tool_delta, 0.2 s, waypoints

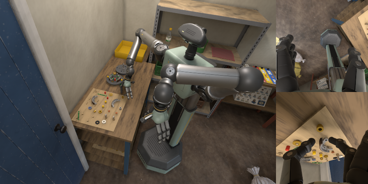R -59 1059 1059, -24 93 -28, 68 -5 -73, 32, tips 0 -26 145, 23 100 131, 0 24 147, -23 100 131. L 131 638 420, 0 100 0, -51 0 86, 126, tips 0 76 145, 23 -74 147, 0 -74 147, -23 -74 147. Base. Camera 1135, 6 70 71, 100 -8 0

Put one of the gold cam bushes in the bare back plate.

R499498508512532554499t500500500i500503497m500500500r500503497 L500500500500500500500 B500500500
